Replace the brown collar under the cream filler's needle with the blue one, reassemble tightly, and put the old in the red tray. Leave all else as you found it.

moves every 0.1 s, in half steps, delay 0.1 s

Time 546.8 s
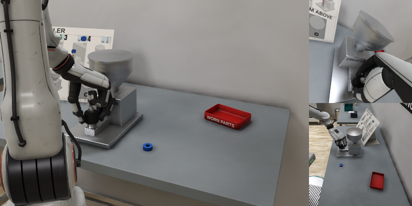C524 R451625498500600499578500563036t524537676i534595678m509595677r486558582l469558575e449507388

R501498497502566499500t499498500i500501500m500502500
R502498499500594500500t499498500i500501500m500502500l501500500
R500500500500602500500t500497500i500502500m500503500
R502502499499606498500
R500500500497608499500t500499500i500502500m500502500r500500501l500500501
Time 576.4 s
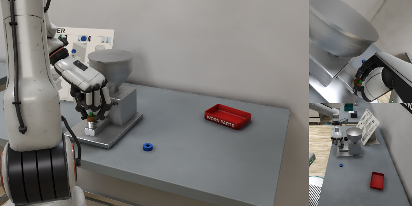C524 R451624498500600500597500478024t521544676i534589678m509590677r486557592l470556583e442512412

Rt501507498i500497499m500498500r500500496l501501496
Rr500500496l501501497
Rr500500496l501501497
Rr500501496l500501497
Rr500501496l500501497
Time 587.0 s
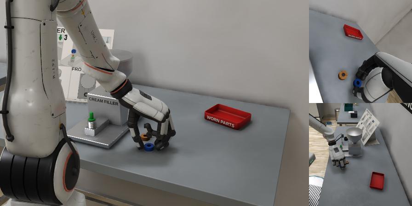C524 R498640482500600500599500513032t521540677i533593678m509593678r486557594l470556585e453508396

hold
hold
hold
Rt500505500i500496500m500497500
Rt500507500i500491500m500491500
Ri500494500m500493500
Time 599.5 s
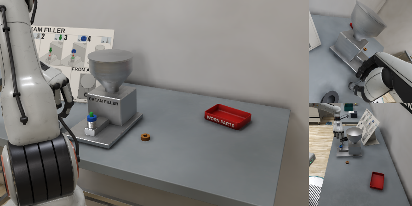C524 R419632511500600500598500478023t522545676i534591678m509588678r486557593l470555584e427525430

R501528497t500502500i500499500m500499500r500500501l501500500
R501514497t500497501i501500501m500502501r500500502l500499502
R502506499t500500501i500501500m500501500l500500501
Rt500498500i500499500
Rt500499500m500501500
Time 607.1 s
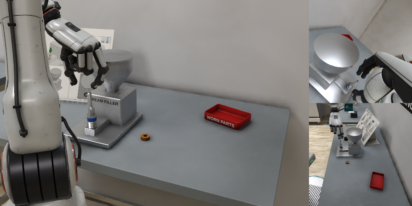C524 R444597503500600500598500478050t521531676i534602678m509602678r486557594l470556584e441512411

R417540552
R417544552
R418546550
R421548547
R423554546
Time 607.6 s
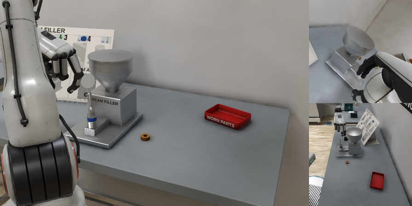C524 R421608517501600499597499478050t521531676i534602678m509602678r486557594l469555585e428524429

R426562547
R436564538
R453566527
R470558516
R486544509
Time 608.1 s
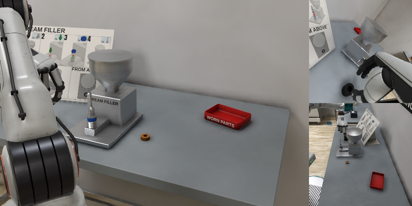C524 R405625527501600499597499478050t521531676i534602678m509602678r486557594l469555585e418539442

R494526502
R499510498
hold
hold
R503510498t500501500m500499500
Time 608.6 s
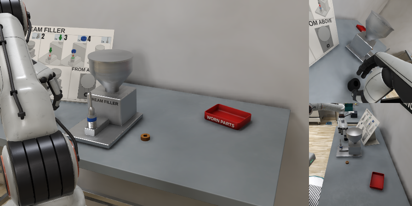C524 R403630528500600500598500478050t521531676i534602678m509602678r486557594l469555585e418539442

R503524498t500506499i500498500m500497499r500501498l501500498
R503534498t500501500i500501500m500499500r500501500l501500500
R502536499t500505499i500498500m500497499r500500499l501500499
R501530497t500499500i500499500m500500501r500500501l500500501
R501520497t500502500m500499500r499500500l500501500
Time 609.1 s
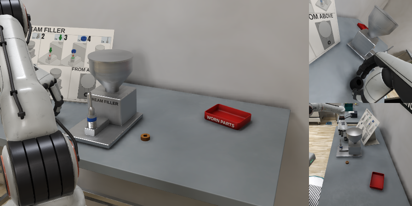C524 R404638528500600500598500478044t522535676i534601678m509599677r486557593l470555584e417542444

Rt500498501m500501500r500500501l500500501
R502500499
Rm500501500
Rt500505500i500496500m500496500
Ri500491500
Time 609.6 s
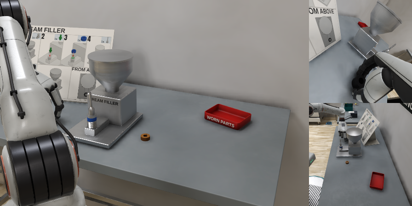C524 R404640528500600500598500478044t522534677i534599678m509599678r486557594l470555585e417542444

Rt500505500i500496500m500496500
Rt500499500i500501500m500496500
Rm500495500
Rt500505499i499497500m500499500r500500499l500500499
Rt500511498i499494499m500499499r500500496l501500496
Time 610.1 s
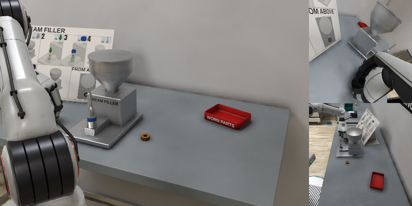C524 R404639528500600500598500478039t522535677i534596678m509594678r486557594l470555585e417542444

Rt500509498i500496499m500500499
Rm500498499r500500496l501501496
Ri500495499m500496498r500500496l501501496
Rt501508498i499494499r500500496
Rr500501496l501501497
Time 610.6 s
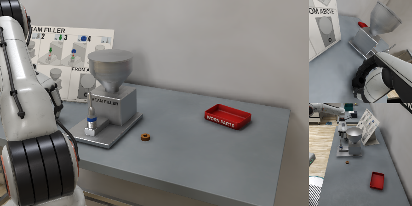C524 R404639528500600500598500478036t521538676i534595678m509595677r486557587l470556578e417542444

Rt502509498r500501496l500501497
R501488497t502510498r499501496l500501497
R501468497r499501496l500501497
R503442498i499494499m500496499
R508420495r500502498l500501498
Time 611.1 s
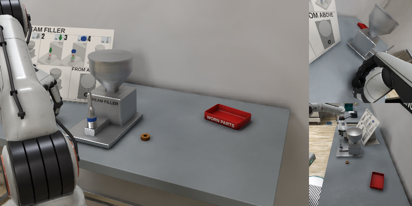C524 R404633528500600500598500478036t522538676i534595678m509595677r486558581l470558574e418540443

R523410483t501511498r500502498
R543416471t501513497i499493498m500495498l500501499
R561426462r499502499
R571434455
R575444450
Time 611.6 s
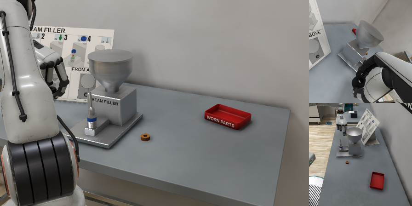C524 R416612521499600501598501478035t521538676i534594678m509595677r486561580l469559572e427526431

R580450447
R580456447
R582458446
R583460448
R583464448
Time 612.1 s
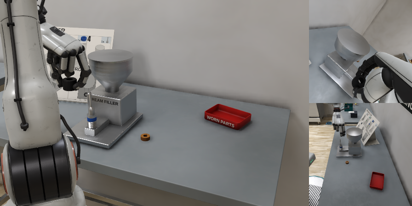C524 R440598505499600501598501478035t521538676i534595678m509595677r485561580l469559572e439513413

R576476452
R562492459
R541520472
R518554487
R507576496
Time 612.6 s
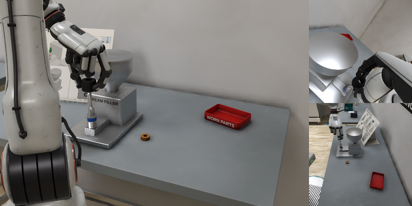C524 R451602498499600500598501478035t521538676i534595678m509595677r485561580l469559572e444510404

R501578497
R501562497
R502542496
R502522496
R501508497
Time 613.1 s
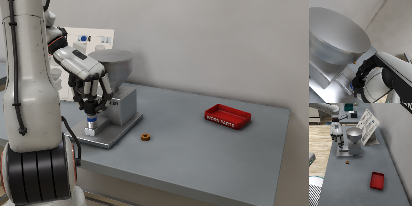C524 R451617498500600500598500478035t521538676i534595678m509595677r485561580l469559572e443511409

hold
hold
hold
R502500499500492500500
R501504497500478500500
R501506497500468500500
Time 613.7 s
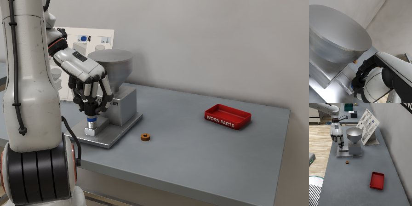C524 R451618498500600500599500485035t521538676i534595678m509595677r485561580l469559572e443511408

R501506497500464500500t502512498i499492498m499495499
R501506497501464502500
R500508496501464502500
R501508497502464499500
R501506497502466499500
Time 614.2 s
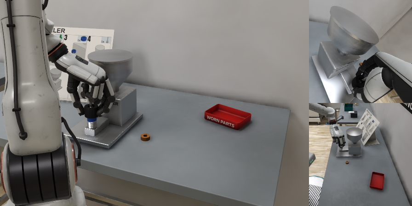C524 R451620498500600499599500517035t522538677i534594678m508595677r485561580l469559572e445508399

R501506497501466502500
R501506497501466502500
R501506497500466500500
R501508497500466500500
R501508497501464502500
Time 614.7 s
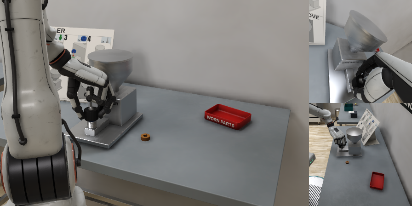C524 R451622498500600499588500548035t522538677i534594678m508595677r485561580l469559572e448507391

R501506497503464501500
R502504499503474501500
R502502499501488502500
hold
hold
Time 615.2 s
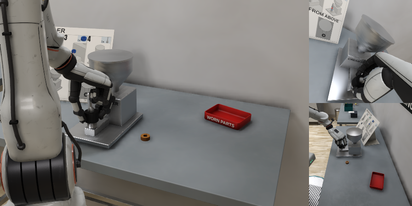C524 R451624498500600500575500566035t523538677i534594678m508594677r485561580l469559572e450507386

R500500500500540500500
R500500500500580500500t499513497i498492498m501497499
R501502502499598498500
R503502501499606498500
R503500501499608498500
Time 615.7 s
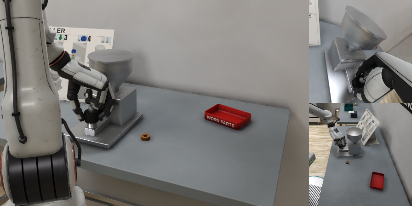C524 R451624498499600501600501505035t520538676i534594678m509595677r485561580l469559572e444510404

R504500500499608498500
R504502500497608499500
R503500498498608501500
R503500498498606501500
R503502498498598501500t503510498i499495499m500497499
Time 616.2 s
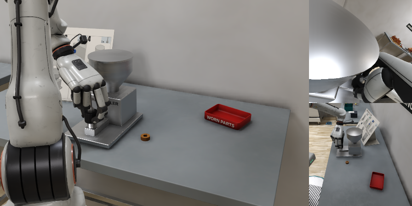C524 R451624498500600501565501424035t520538676i533594678m509595677r485561580l469559572e443520428

R503500498498568501500t501503500i500498500m500499500
Rt500499500i500501500m500501500
R502500496500472500500t500499500i500501500m500501500
R501500497500426500500t500498500i500502500m500502500
R498498497500402500500t500498500i500503500m500502500
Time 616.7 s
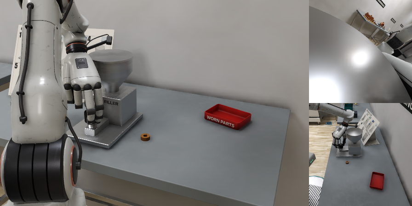C524 R452624498500600500555500416040t520535677i534595678m509597678r485561580l469559572e444520429

R498498497500394500500t500497500i500504500m500503500
R498496497500392500500m500502500
R498496497500394500500
R498498497502392499500r500499502l500499502
R500498496502392499500t502505500i500498500m500498500r501496514l501496512
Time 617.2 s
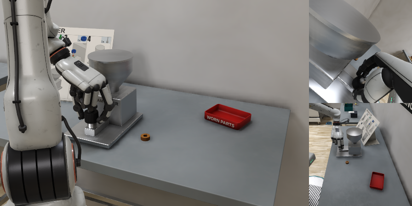C524 R452624498499600499600501493046t519532677i534599678m509599678r485561580l469559572e444510406

R500496496503398501500t502507500i500496500m500496500l501496512
R500496496503406501500i500496500m500496500
R501498497503434501500t500500499i500496500m500496500
R501498497t499505499i500499500m500500499l501500500
R502498499503524501500t500510498i499497499m500498499r499501496l501501497
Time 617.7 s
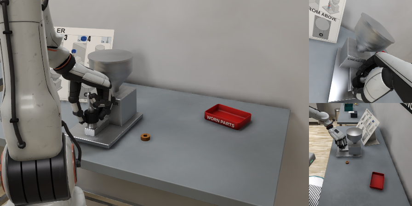C524 R451624498500600499574500567038t521536677i534596678m509595678r486557594l470555585e449507386

R502498499502564499500t501513498i499496499m500497499r499500496l501501496
R501498502500588500500i499495498m500496499r500500496
R503498501500600500500t502513497i499494499r500500496l501501496
R503498501499602498500t503513497r500501496
R503498501499602498500i499495499r500501496l501501497
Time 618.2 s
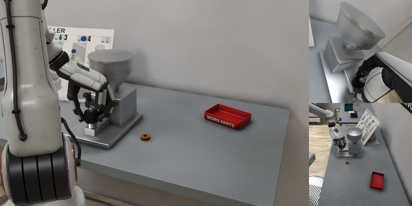C524 R451624498500600501600500504036t520538677i533595678m509595677r486557588l470557579e443511407

R503498501498604501500r500501496l500501497
R503498498498602501500
R503498498498600501500r499501496l500501497
R503498498498594501500t502511498m500497499r500501497
R503498498498566501500t501504499i500498499m500499499r500500499l501500500
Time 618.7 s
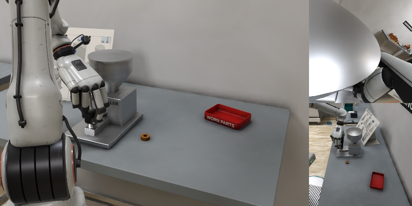C524 R451624498500600501561500421036t521538677i533595678m509595677r486559582l470558574e443520429

R503498498500530500500t500499500i500501500m500501500r500499502l500499502
R502498496500478500500i500502500
R501498497500434500500t501499500i500502500m500502500l500500501
R498496497498410501500t500498500i500503500m500503500
R501496497500402500500t500497500i500503500m500504500
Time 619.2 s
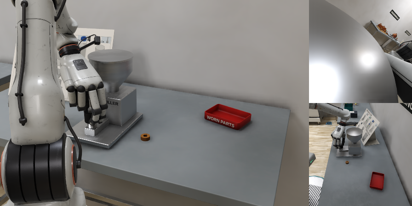C524 R451625498500600500570500429041t521535677i533597678m509597677r486558584l469558576e442518424

R501496497500400500500t500497500m500502500
R501496497500400500500r500500501l501500501
R499498498500398500500r500499503l501498504
R499498498503400501500t500504500i500499500m500499501r500499510l501497509
R501498497503400501500t500506500i500496500m500496501
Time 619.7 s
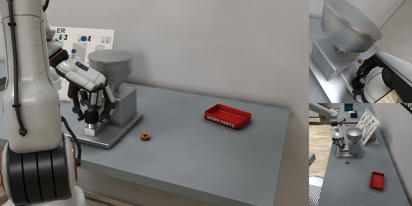C524 R451625498500600499599500515046t521532677i533600678m509600677r486557586l470557578e445509400

R500496496501406502500t500506499
R500496496503438501500t500501500i500496500m500495500
R501496497503474501500t500501499i500501500m500499499
R502498499503522501500t500506499i500499500m500498499r500501499l500501499
R502498499502566499500t501511498i500496499m500495498r500500496l501500496
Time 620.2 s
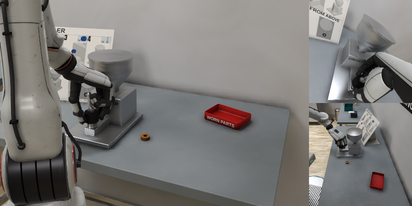C524 R451624498500600499576500565039t521536676i533597678m509596678r486557594l470555585e449507388

R500498500500590500500r500500496l501501496
R501500502500598500500t502511498r500500496l501501496
R503500501499604498500t503512497i499495498m500495498r500500496l501501496
R503498501499604498500t503513497i499495499r500500496
R503498501500602500500r500501496l500501497
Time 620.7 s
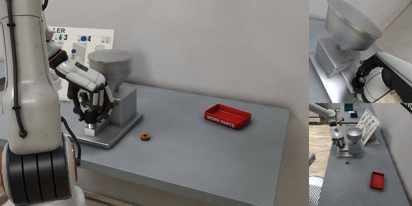C524 R451624498500600501597500476036t520538676i534596677m509594677r486557587l470556578e442512412

R503498501498602501500r500501496l500501497
R504498500498600501500t504513497r499501496l500501497
R504500500498598501500t503510498i499496499m500496499
R503498498498566501500t501504500i500499500m500499500r500500501l500500501
R503498498498528501500t500499500i500501500m500501500
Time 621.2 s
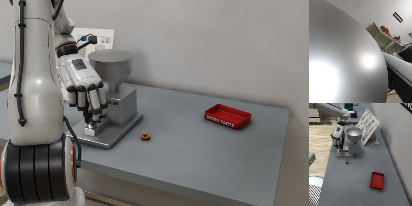C524 R451624498500600500549500413036t520538676i534596678m509594677r486558582l470558575e444521430

R503498498500480500500t500499500i500502500m500501500r500500502
R502500499501436502500t501499500i500502500m500502500r500500501
R498498497501410502500t501499500i500503500m500502500
R500496496500402500500t500498500m500503500
R501496497500400500500i500501500
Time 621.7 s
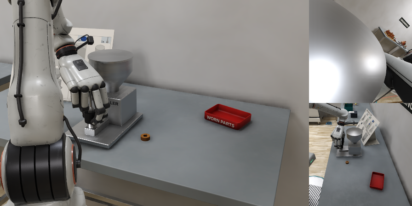C524 R451625498499600500582501442042t520535677i534599678m509597678r486557584l469558576e442516420

R501496497500396500500
R501496497502398499500
R499498498502398499500t501503500i500499500m500498500r499500509l501498508
R499498498503402501500t501506500i500496500m500495500
R500498496501406502500t501501500
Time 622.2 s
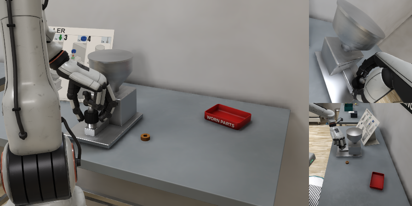C524 R451625498500600499594500535042t521535677i534599678m509598678r486557590l470556581e447508394

R501496494503436501500i500496500m500496500r500500502l500500502
R501496497503470501500t500504499i500501500m500499500
Rt501510498i499498499m500497498r500500497l500500498
Rt501515497i499495499m500495498r500500496l501500496
R500498500503500501500i499494499m500494498r500500496l501501496
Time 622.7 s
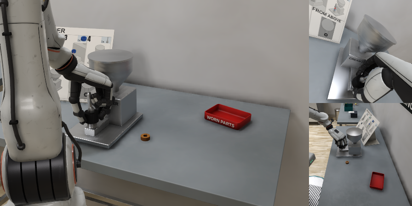C524 R451624498500600499573500568037t522538676i533596678m509596678r486557592l470556583e450507385

Rm500493498r500500496l501501496
Rr500501496l501501496
R503498501500504500500r500501496
R503498501500532500500r500501496l500501497
R503498501500568500500
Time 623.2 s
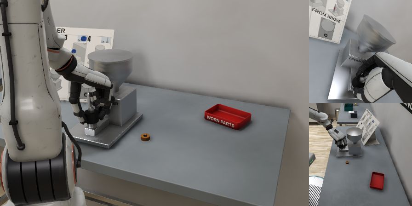C524 R451624498500600500575500566036t521538676i533595678m509595678r486558585l470557577e449507387

R503498501500590500500r500501496l500501497
R503498501499600498500
R503498501499602498500t502514497r500501497l500501497
R502498499497602499500
R502498499498604501500t503514497r499502498l500501499
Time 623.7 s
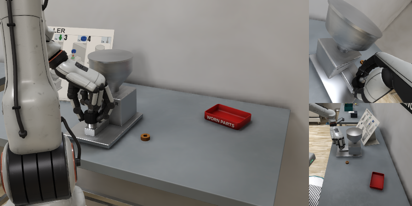C524 R451624498500600501599500485036t520538677i533595678m509595678r486559581l469559573e442512412

R503498498498602501500
R503498498498602501500
R502498499498594501500t502511497i500497499m500495498
R503498498498566501500t501504499i500499499m500498499
R503498498498530501500t500499500i500501500m500501500r500499500
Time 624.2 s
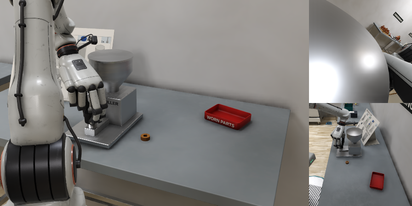C524 R451625498500600500549500413036t520538676i534595678m509595678r486560579l469559572e444521430

R502496496500478500500t500499500m500501500
R501498497500436500500t500498500i500502500m500502500
R498498497500412500500t500498500i500503500m500502500r500501500
R500498496500402500500t500497500i500504500m500504500
R501496497500398500500r500499502l501498503
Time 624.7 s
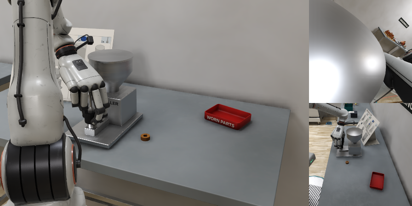C524 R451625498500600500582500443042t520534677i534598678m509598678r486560580l469559572e442516419

R501496497500400500500t501498500r500499505l500498504
R499498498500400500500t501500500r500499505l501496505
R500498496501398502500t501503500i500499500m500498500r500499512l501498510
R500498496501400502500t501506500i500496500m500495500
R500498496503408501500
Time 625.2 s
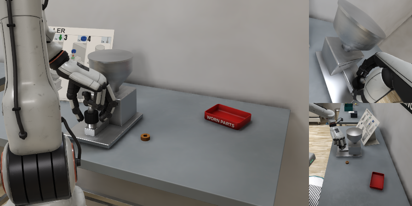C524 R451624498499600499594501534044t521534677i534599678m509599678r486557590l470555582e447508394

R501498497503436501500t501500500i500496500m500495500
R502498496503472501500t499499500i500496500
R502498499502522499500t500505499i500499500m500499499r500500499l501500499
R501498497502566499500t500511498i499498499m500497498r500500496l501500496
R500498500502590499500t501515497i499496499m500495498
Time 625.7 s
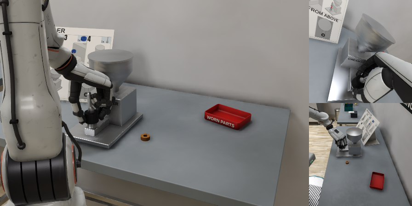C524 R451624498500600500583500556038t521536677i534595678m509595678r486558594l470556584e448507392

R502498499500600500500i499495499m500494498r500500496l501501496
R503500501500602500500t503513497i499494499m500493498r500500496l501501496
R503500501497602499500r500500496
R502500499497602499500t503514497r500501496l500501497
R502500499498602501500r500501496l500501497
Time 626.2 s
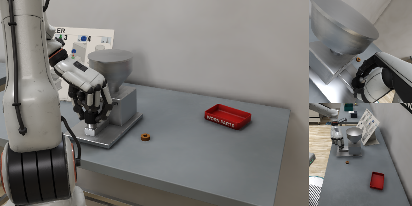C524 R451624498500600501594500466035t521538676i533594678m509594677r486557587l470557578e442514417

R502500499498602501500
R503500498498594501500t502511498i500496499m500495499r500500497l500500498
R503498498498564501500t501504499i500498499m500498499r500500501l500500501
R503498498500528500500t500499500i500501500m500501500r500500502
R501498497501480502500i500502500m500501500
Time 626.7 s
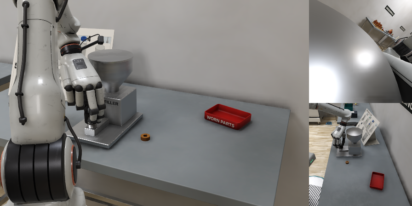C524 R451624498500600500545500410037t520537677i534595677m509594677r487558584l469558576e444522431

R501498497501436502500t501499500i500502500m500502500
R501498497500410500500t500498500i500503500m500502500
R501498497500402500500t500497500i500503500m500503500
R499498498500398500500
R501496497500400500500m500502500r500499503l500499502
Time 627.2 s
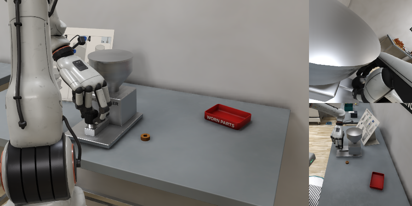C524 R451625498499600500591501459044t521533677i534599678m509598678r486558585l469558576e442514415

R501496497500398500500i500501500r499500504
R501496497502400499500t500504500i500499500m500498500r499499508l501498508
R498498497503400501500t500506500i500497500m500496500
R500498496501406502500m500496500r500500504
R501498497503436501500t501500500i500497500m500496500l500500501
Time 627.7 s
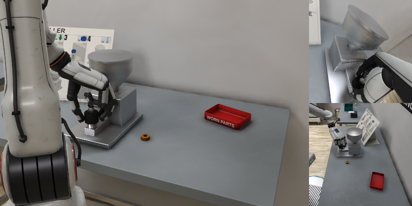C524 R451624498500600499586501551040t521536677i534597678m509597678r486557593l470555584e449507390

R501498497i500497500m500501500
R502498499503524501500t500504499i500501500m500499500
R502498499502566499500t500509499i500498500m500497499r500500497l500500498
R502498499500590500500t501514497i499496499m500494498r500500496l501501496
R502500499500598500500t502514497i499495499m500494498r500500496
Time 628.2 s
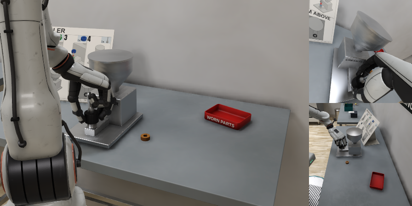C524 R451624498500600500591500541037t521538677i534596678m509595678r486557592l470555583e446508396

R503500501499604498500r500500496l501501496
R503500501497604499500t502514497i499495499m500494498r500500496l501501497
R503500501498602501500r500501496l501501497
R504500500498604501500r500501496l500501497
R503498498498600501500t503514497r500501496l500501497
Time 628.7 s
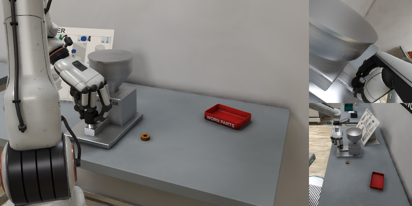C524 R451624498500600501581501441035t520538677i533595678m509594677r486558585l470558577e442517421

R503498498498596501500t502512498i500496499m500495499
R503498498498566501500t501504499i500499499m500498499r500500501l501500500
R503498498498530501500t500499500i500501500m500501500r500500503l500499502
R502498496500478500500i500502500m500501500r500500502
R501500497500436500500t501499500i500502501m500502500
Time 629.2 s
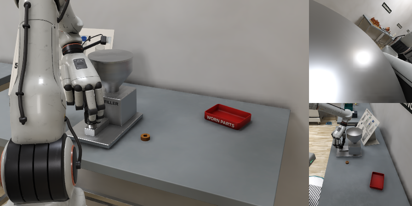C524 R451624498500600500546500411038t520536677i534596677m509595678r486558585l470557577e444521429

R498498497500412500500t500499500i500503500m500503500l501500500
R501498497500400500500t499498500i500503500m500504500l501500500
R501496497500398500500t499497500i500501500
R499496498500398500500t500498500m500501500
R499496498500400500500
